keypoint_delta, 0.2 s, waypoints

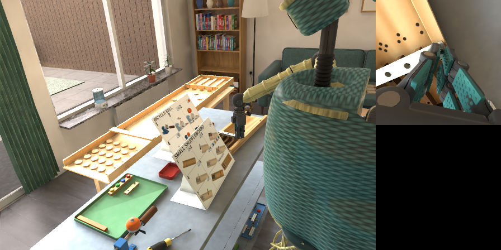R 252 864 1553, 0 100 -1, 20 -1 -98, 8. Base. Camera 928, -4 44 90, 100 8 0

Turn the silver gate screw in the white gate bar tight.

R500500500496499514502499484 B500500500
